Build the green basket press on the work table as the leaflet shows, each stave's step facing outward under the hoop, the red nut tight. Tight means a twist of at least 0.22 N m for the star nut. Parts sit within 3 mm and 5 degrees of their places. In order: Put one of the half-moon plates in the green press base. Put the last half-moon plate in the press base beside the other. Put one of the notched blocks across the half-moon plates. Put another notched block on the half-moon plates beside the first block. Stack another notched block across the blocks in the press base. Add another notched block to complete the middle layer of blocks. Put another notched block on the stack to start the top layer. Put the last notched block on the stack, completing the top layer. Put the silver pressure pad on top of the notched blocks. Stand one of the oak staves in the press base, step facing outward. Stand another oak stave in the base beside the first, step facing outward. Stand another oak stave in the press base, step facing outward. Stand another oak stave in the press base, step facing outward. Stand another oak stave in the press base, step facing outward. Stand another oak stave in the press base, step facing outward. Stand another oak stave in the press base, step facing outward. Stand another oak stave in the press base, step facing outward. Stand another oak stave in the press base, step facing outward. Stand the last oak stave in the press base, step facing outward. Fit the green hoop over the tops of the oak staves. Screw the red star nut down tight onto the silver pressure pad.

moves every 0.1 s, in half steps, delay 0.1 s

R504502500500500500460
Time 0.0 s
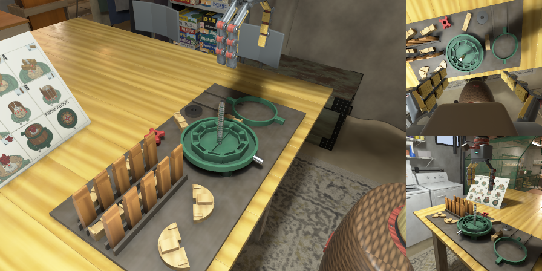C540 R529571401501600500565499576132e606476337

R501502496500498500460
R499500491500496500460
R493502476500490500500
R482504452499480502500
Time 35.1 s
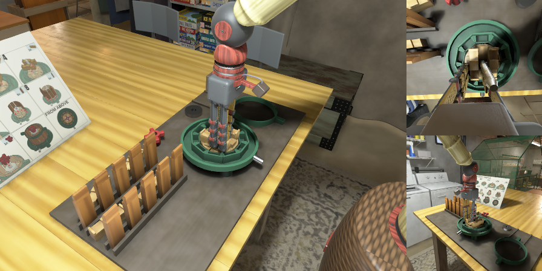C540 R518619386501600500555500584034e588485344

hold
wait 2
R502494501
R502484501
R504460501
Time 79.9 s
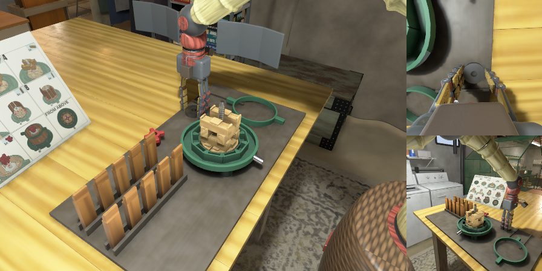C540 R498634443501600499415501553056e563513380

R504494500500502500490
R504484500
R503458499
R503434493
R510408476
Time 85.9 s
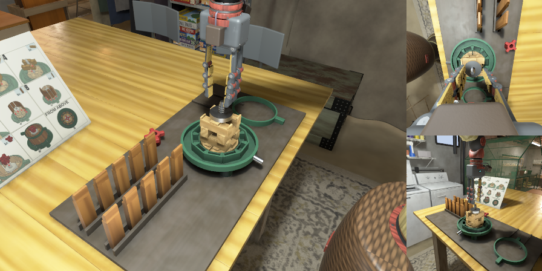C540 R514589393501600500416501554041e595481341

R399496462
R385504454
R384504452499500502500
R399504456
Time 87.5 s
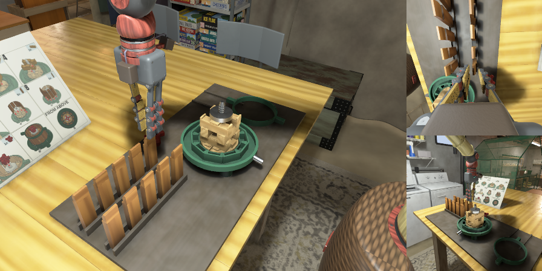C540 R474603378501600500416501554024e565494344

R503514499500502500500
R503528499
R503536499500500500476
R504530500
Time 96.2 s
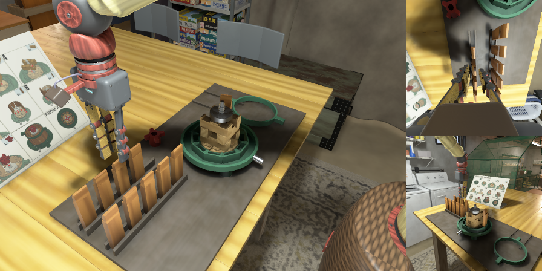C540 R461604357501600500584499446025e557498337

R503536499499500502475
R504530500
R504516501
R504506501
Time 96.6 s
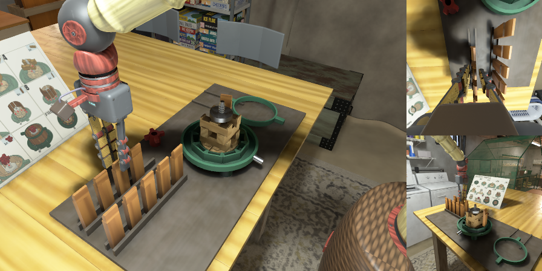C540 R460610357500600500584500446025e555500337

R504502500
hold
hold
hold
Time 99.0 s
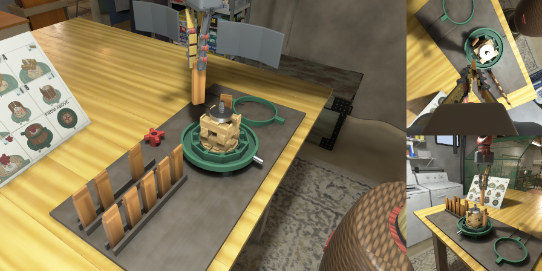C540 R505575404500600501544501410009e588482345

R535534536501512498500
R519558518
R509572506502502501500
R504568501
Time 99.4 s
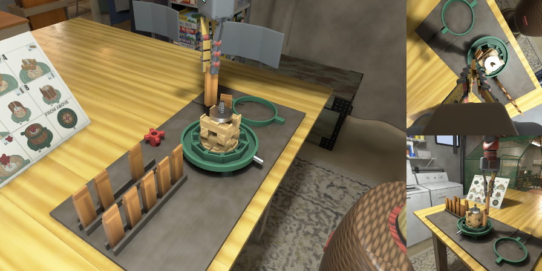C540 R511584410501600501537501407009e590483348

R504552501
R504530500
R504516500
hold
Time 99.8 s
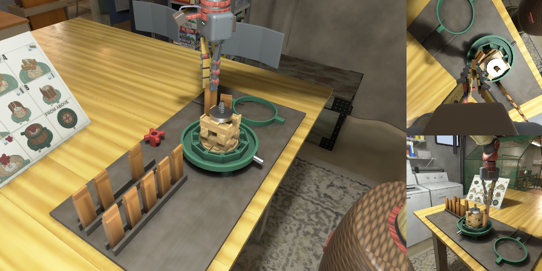C540 R511593410501600502537501407009e587485350

hold
hold
R506504496
R507506492497500501500
R506514491
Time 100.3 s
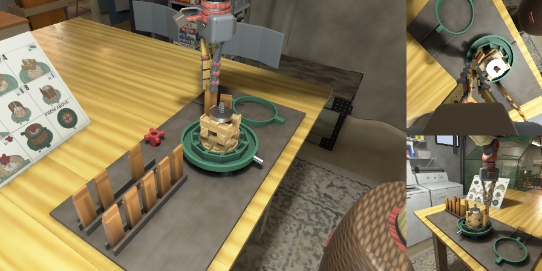C540 R511594410501600501537501407009e587485350

R504520495
R503524497
R503522499
R504514500
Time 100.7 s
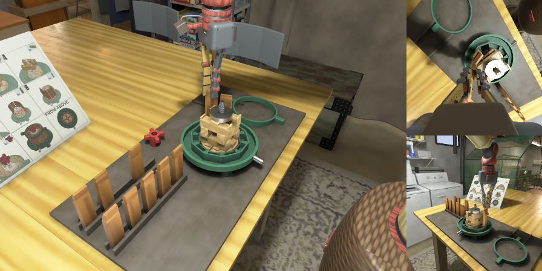C540 R511598409501600500537500407009e587486350

R504508501
hold
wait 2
R504502500
R504504500
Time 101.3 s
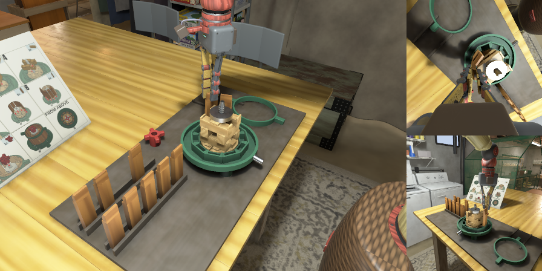C540 R511600409501600500537500407009e586486351

R503508499
R503512499
R503512499
R504508500500500500513
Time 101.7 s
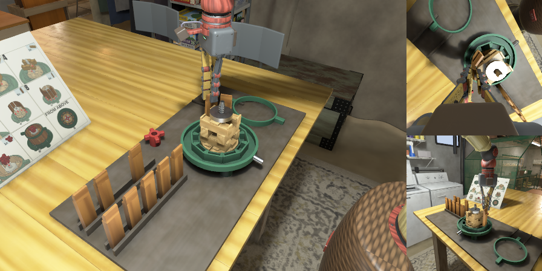C540 R511601409500600500537500407009e586487351

hold
hold
R504502501
hold
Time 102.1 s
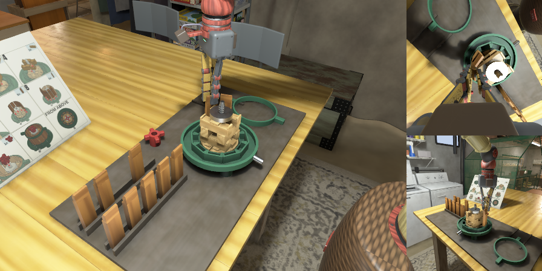C540 R511602409501600500537500407014e586487351

hold
hold
hold
R503490499
R503478499500500500503
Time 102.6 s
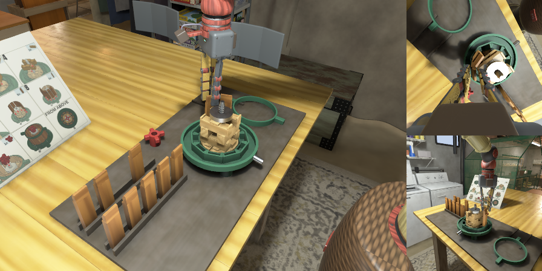C540 R511602409501600500537500407022e586487351

R501462498500500500503
R498452495500498500503
R482464480498492499503
R462484461498484499500
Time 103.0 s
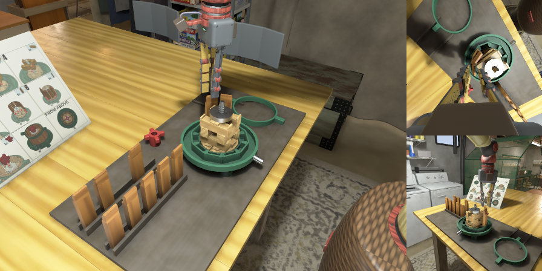C540 R511596408501600501537500407023e588485349

R436500438500474500500
R417502422500466500500
R409500410499462502500
R408500407499460502500
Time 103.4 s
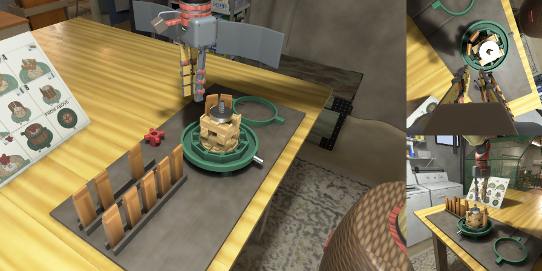C540 R498592396501600501554500416025e582486346

R409500410499460502500
R413500416497462501500
R426502427497468501500
R441504442499476502500
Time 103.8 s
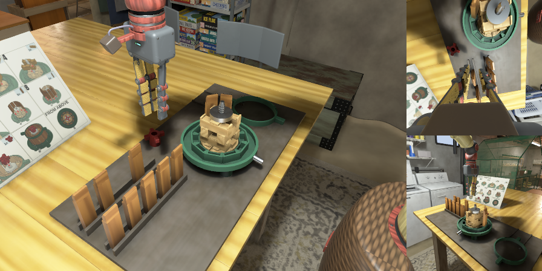C540 R477592377502600501576499435025e570490342

R465516463499484502500
R484530481499490504500
R498544495
R502548501
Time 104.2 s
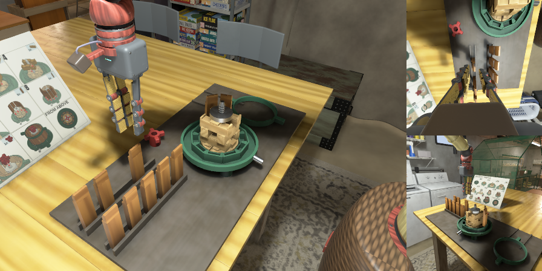C540 R467595367501600501584499446025e563494340

R502538501
R502520501500500500500
R504508500
hold
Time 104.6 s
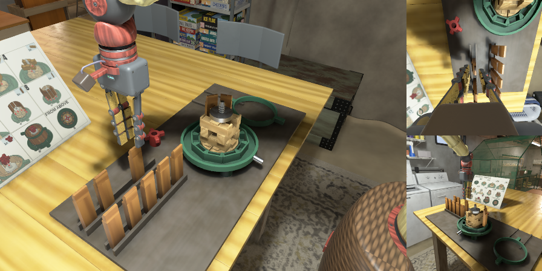C540 R467603367501600500584499446025e561496340

hold
hold
R504506501
R502516501
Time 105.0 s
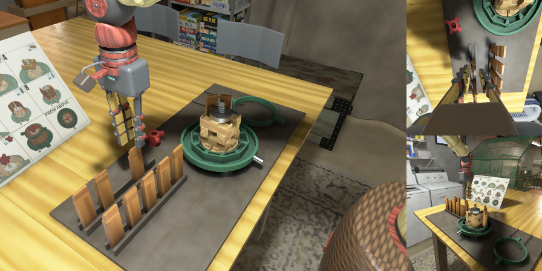C540 R467603367501600500584500446025e561496340

R503528499
R504534500500500500475
R504528500
R504518501
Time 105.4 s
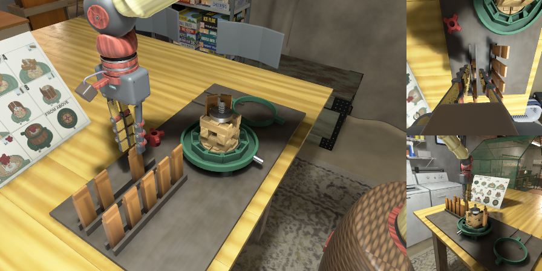C540 R467608367501600500584499446025e559497341

hold
hold
hold
hold
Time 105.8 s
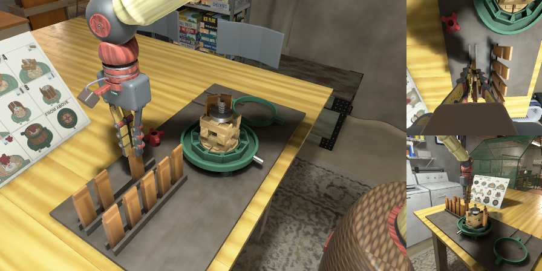C540 R467611368501600500584499446010e559498341

hold
hold
R503494499
R504484500
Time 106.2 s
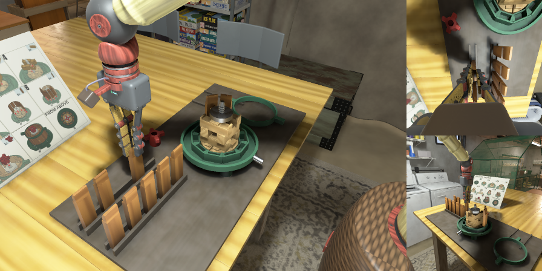C540 R467611367501600500584499446009e559498341

R504458501
R507436505
R519424516
R535430531
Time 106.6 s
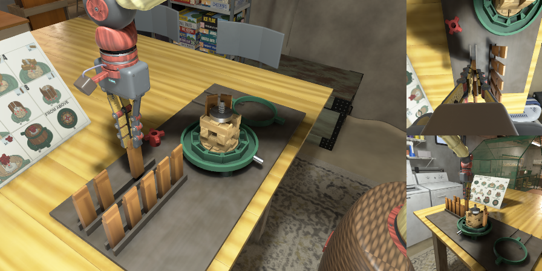C540 R467602368501600500584500446009e562495340

R555452552
R571476571
R583492585500500500500
R586498588
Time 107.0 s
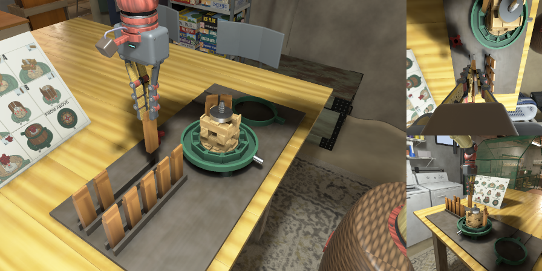C540 R478592378500600500584500446009e571490343

R585502583
R579502577503500499500
R565502563
R550502548503498499500
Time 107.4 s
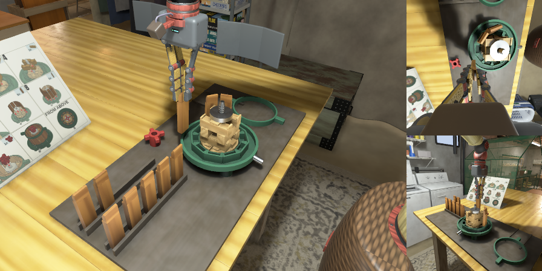C540 R496591397500600500584500446009e581486347

R529500529
R516502513
R507504503
R504506501
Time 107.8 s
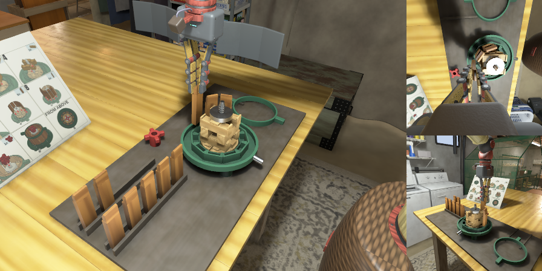C540 R503591404500600501585500447009e584486348

R504510501
R504514501
hold
R503504499
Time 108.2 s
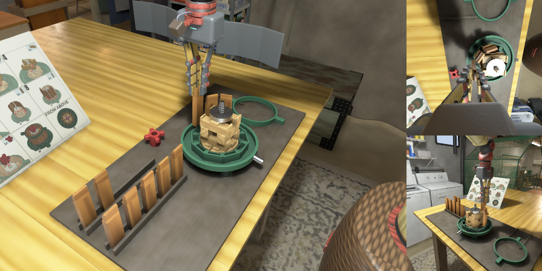C540 R503593404500600501585500447009e584486349

hold
hold
R507502499
R510506496498502499500
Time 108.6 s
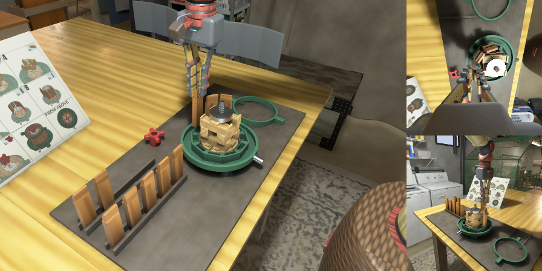C540 R503594404500600501585500447009e584486349

R510514496
R507520499
R504524500501500498500
R504522500
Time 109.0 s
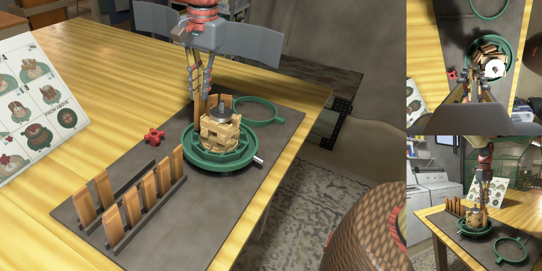C540 R504596403501600500584499446009e583486349

R503514499
R504506500
R504502500
hold
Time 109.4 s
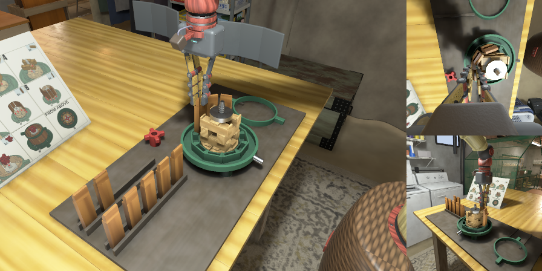C540 R504599403502600500584499446009e582487350

hold
R502502501
R504506501
R504510500
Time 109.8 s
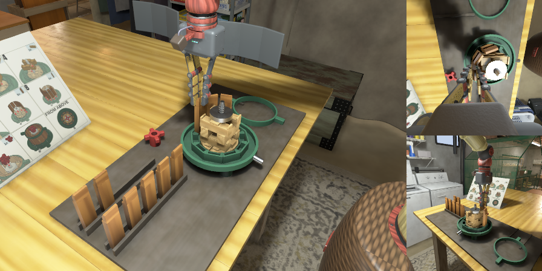C540 R504600403502600500584499446009e582487350

R504512500
R504508500
R504506500500500500513
hold
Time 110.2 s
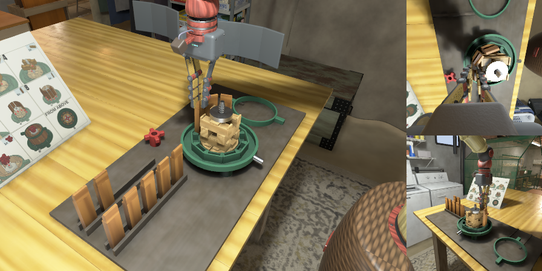C540 R504601403502600500584499446009e582488350

hold
hold
hold
hold
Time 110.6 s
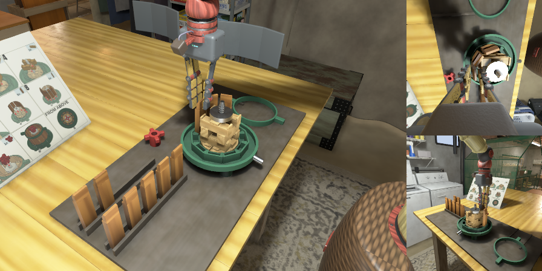C540 R504602403502600500584499446022e582488350

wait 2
R502492501
R503482499499500502503
R503464497
R502452494
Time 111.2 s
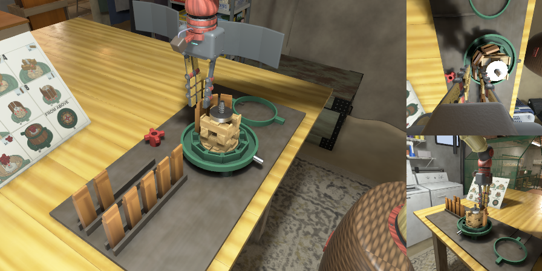C540 R504600403501600500584499446022e582487350

R496462479
R487482458
R476496430
R468500408
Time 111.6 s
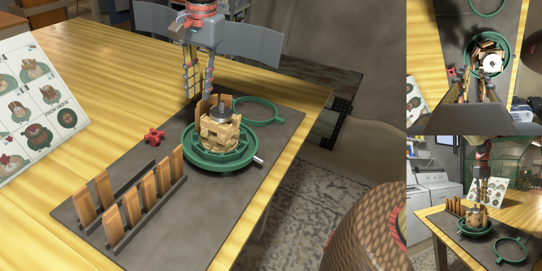C540 R502592398501600500584499446025e584485346

R466502396
R467500399
R473500416
R480504436
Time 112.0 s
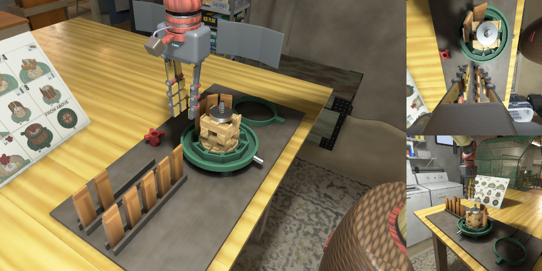C540 R495592377501600501584499446025e584484339

R489520463
R496538483
R500546494497500501500
R503544499
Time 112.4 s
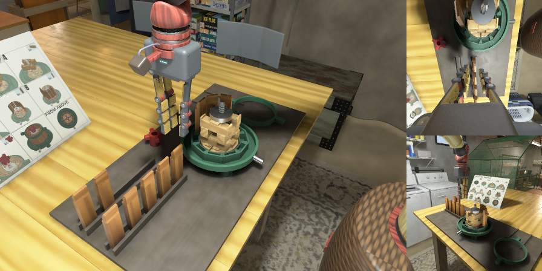C540 R491595368501600501584499446025e581485337

R504532500
R504518500
hold
hold
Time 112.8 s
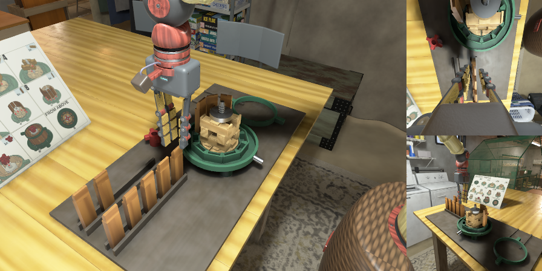C540 R491603367501600500584499446025e579487337

hold
hold
R502508501
R502516501
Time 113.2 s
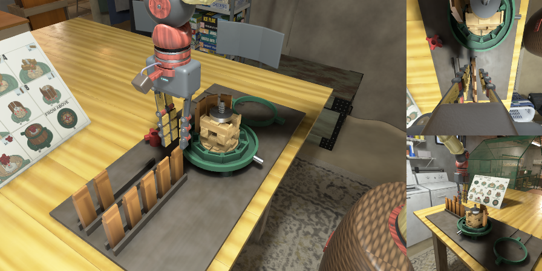C540 R491603367501600500584499446025e579487337

R503528499
R503534499500500500475
R504530500
R504518501
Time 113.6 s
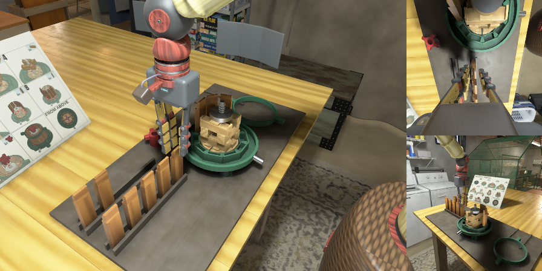C540 R491609367501600500584499446025e577488338

hold
R504502500
hold
hold
